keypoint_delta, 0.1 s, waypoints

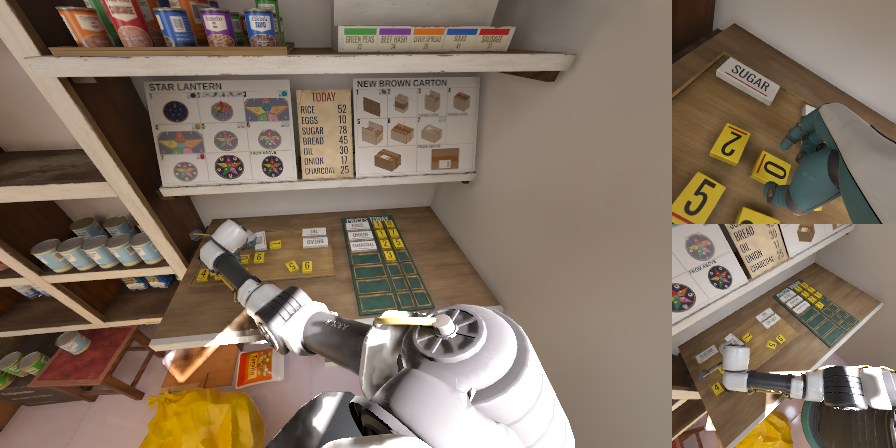R -348 613 556, -17 99 0, -10 -1 100, 25, tips 15 19 124, 15 75 126, 7 44 74, -10 40 66, -21 39 60. Base. Head -45 40. Camera 660, 0 65 76, 100 0 0

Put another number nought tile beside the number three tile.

R500517501501500505501500496t500501500i500500500m500500500r500500499l500500500 B500500500 E502501
